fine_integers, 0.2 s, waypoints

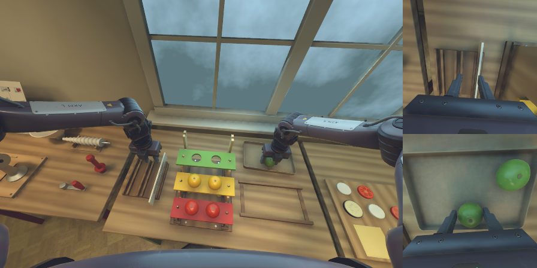R 532 -340 29, 0 0 -100, -11 -99 0, 59. L 488 218 121, 0 0 -100, -13 -99 0, 36. Base. Head 0 50. Camera 134 0 726, 64 0 -77, 0 -100 0
53221,-34016,2904,-31348,1654,-55,5881,48789,21805,12068,31336,-2042,8,3572,0,0,0,2,8728

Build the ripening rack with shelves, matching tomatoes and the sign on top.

53240,-33988,2894,-31349,1657,-73,5581,48784,21788,12070,31337,-2044,5,3572,-8,-4,3,15,8730
